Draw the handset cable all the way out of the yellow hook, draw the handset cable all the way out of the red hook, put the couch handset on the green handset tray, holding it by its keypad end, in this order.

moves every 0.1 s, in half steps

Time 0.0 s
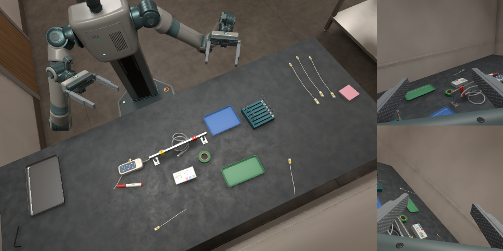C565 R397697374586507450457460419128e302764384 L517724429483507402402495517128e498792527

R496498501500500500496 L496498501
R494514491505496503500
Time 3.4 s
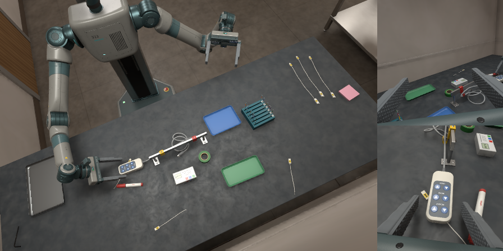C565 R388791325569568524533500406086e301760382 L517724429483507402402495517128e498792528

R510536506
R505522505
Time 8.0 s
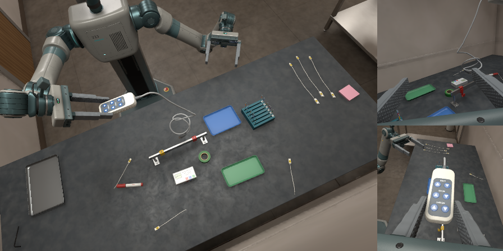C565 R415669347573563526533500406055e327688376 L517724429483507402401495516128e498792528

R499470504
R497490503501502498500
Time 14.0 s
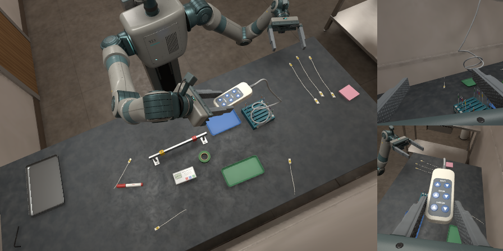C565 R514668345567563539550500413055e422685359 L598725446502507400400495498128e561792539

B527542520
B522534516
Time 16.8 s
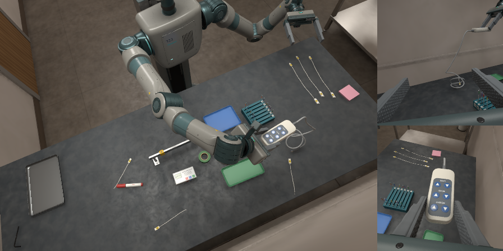C565 R556707326565566538550500414055e460693359 L620724453508507401400495492128e578792544

R480634487500502500500
R473632490500502500500
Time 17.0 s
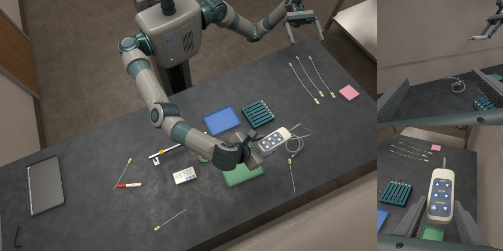C565 R555719325565567537550500413055e456705355 L620724453508507401400495492128e578792544

R467632492e457620478
R462632489500502500500
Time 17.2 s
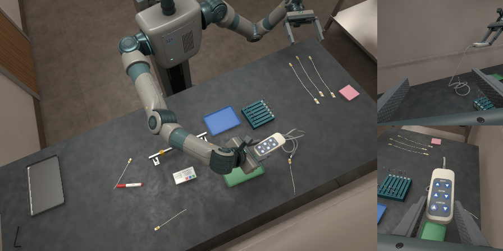C565 R552730324565567536549500413055e451715353 L620724454508507401400495492128e578792544

R457632484500502500500
R454628481500504502500
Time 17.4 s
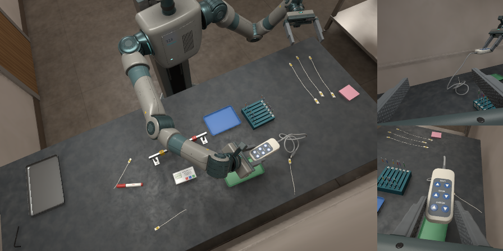C565 R550739323565567536549500413055e447725352 L620724454508507401400495492128e578792544

R449628480500504502500
R449626480500504502500
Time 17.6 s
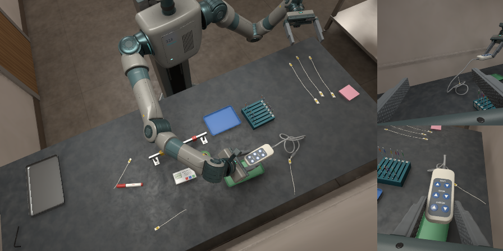C565 R545753320565568535547500412055e442733351 L620724453508507401400495492128e578792544

R447624480499504502500
R449616480
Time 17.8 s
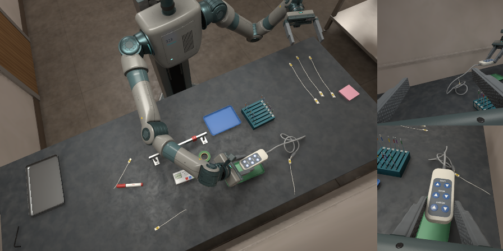C565 R541764319565568534546500411055e438739351 L620724453508507401400495492128e578792544

R452606481499504502500
R461586485
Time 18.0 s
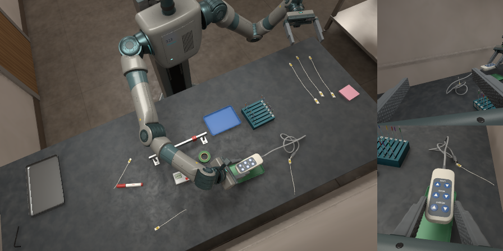C565 R538771317565569533546500411055e434745352 L620724453508507401400495492128e578792544

R470566489
R482538494500502500500
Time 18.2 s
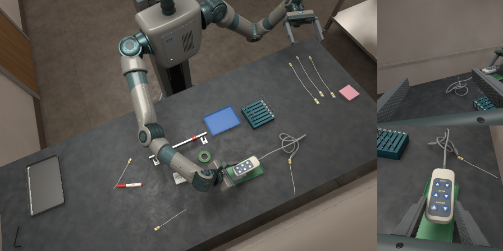C565 R535777316565569533545500411055e431748352 L620724453508507401400495492128e578792544

hold
hold
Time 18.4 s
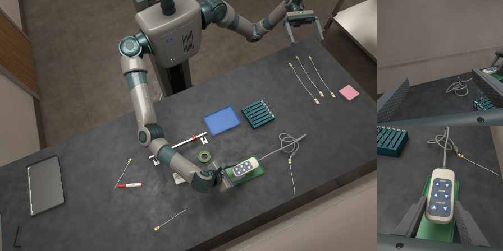C565 R534780316565569532544500410055e431749352 L620724453508507401400495492128e578792544

hold
R488520501
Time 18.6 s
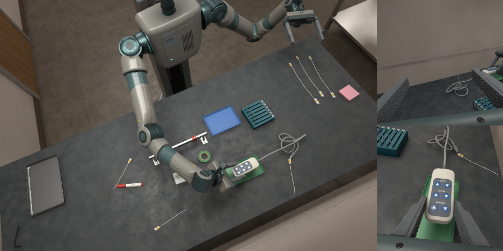C565 R534780316565569532544500410055e431749352 L620724454508507401400495492128e578792544

R479544499500502500500
R477558500
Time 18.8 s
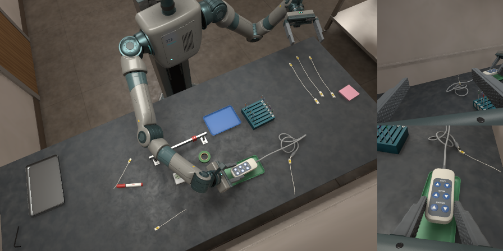C565 R533784316565569532544500410055e429751353 L620724454508507401400495492128e578792544

R483556498
R490546501
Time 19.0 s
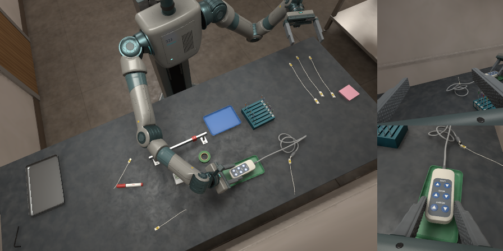C565 R532789315565569532543500410055e428754354 L620724453508507401400495492128e578792544

R494538501e507522511
R497524503
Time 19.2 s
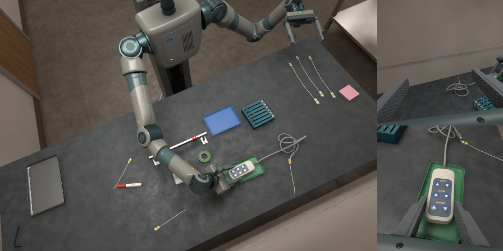C565 R531792315565569532543500410055e428755354 L620724453508507401400495492128e578792544

hold
hold
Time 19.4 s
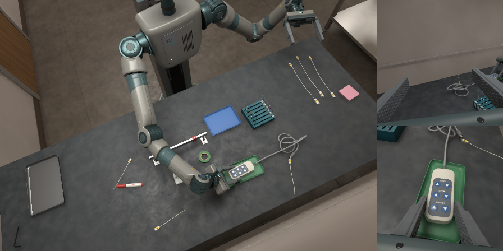C565 R531793315565569532543500410055e428757355 L620724453508507401400495492128e578792544

hold
hold
R498498500500500498510
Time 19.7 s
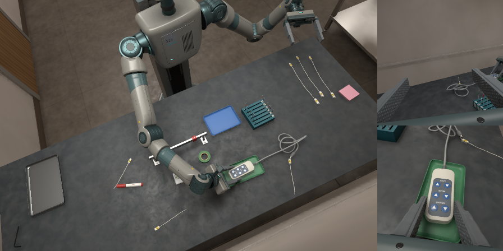C565 R531793315565569531543500410055e428757355 L620724453508507401400495492128e578792544

hold
hold
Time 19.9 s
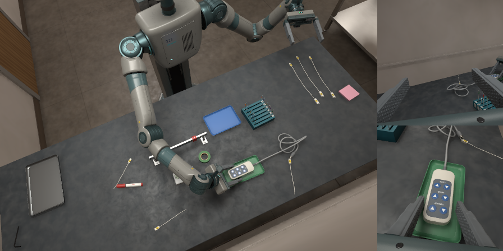C565 R531793315565569531543500410065e428757355 L620724454508507401400495492128e578792544

R496498501500500500500
R494486500
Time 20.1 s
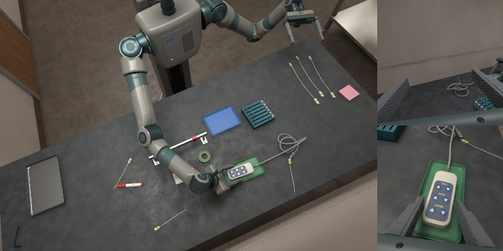C565 R531793315565569531543500410065e428757355 L620724454508507401400495492128e578792544

R489462499
R484436496500500500503
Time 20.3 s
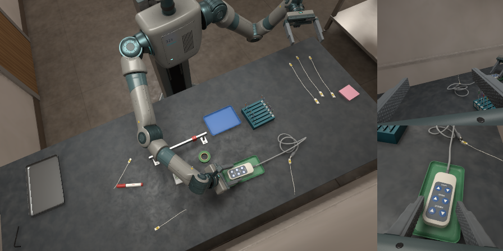C565 R531790315565569531543500410067e428756354 L620724453508507401400495492128e578792544

R478418495500502500500
R470410497500506498507
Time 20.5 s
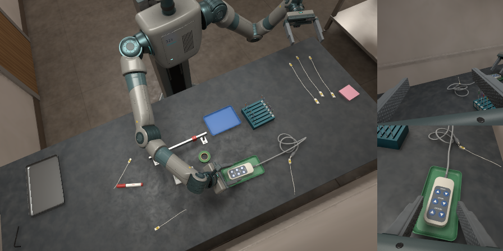C565 R529783315565569531543500410075e426754353 L620724453508507401400495492128e578792544

R464404503501512496500
R455400509502518493510
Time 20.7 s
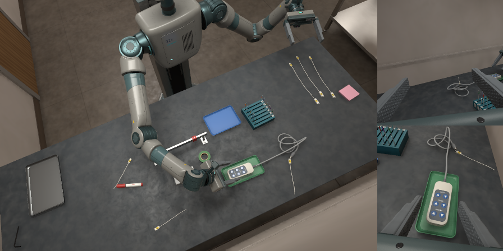C565 R526775315567568528539499408085e422752352 L620724453508507401400495492128e578792544

R446398516504524493500
R447406518504524493505
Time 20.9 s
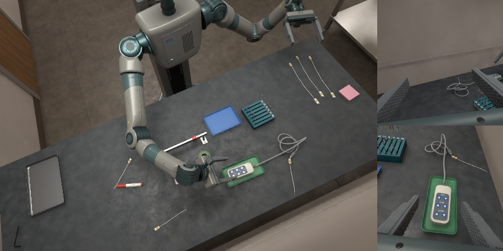C565 R523769315570567525534499406085e415752351 L620724453508507401400495492128e578792544

R453420516504522493500
R466444513502514493500
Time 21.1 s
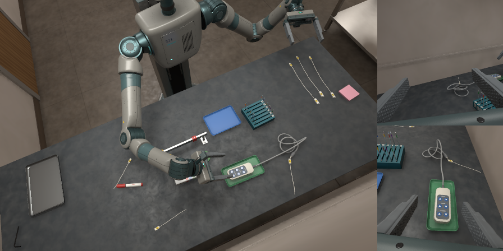C565 R518760317573565519526500403090e408752351 L620724454508507401400495492128e578792544

R481468507501508496500
Re499506502
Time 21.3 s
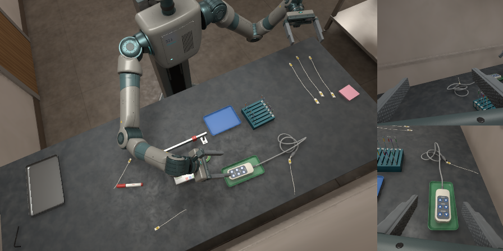C565 R517758317574565518524500403090e405752351 L620724454508507401400495492128e578792544

hold
hold
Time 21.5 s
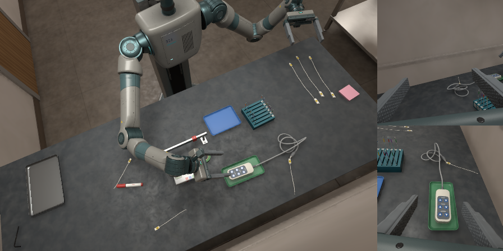C565 R517758318574564518524500403090e405752351 L620724453508507401400495492128e578792544

hold
hold
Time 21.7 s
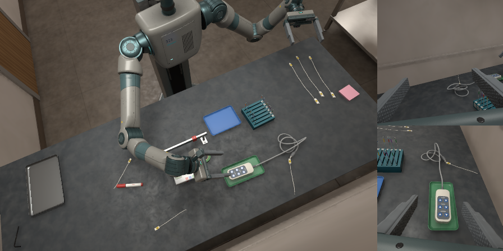C565 R517758318574564518524500403090e405753351 L620724453508507401400495492128e578792544

hold
hold
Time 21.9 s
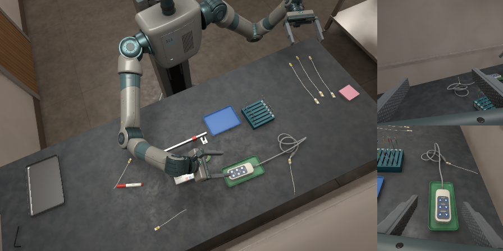C565 R517758318574564518524500403090e405753351 L620724453508507401400495492128e578792544

hold
hold
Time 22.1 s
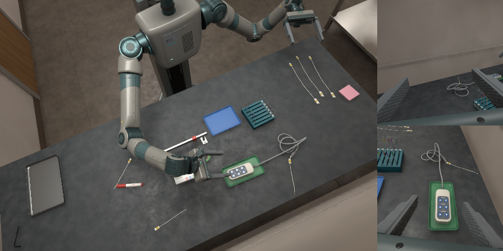C565 R517758318574564518524500403090e406753351 L620724453508507401400495492128e578792544

hold
hold
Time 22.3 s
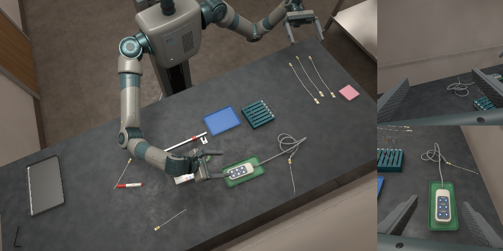C565 R517758318574564518524500403090e406753351 L620724453508507401400495492128e578792544

done
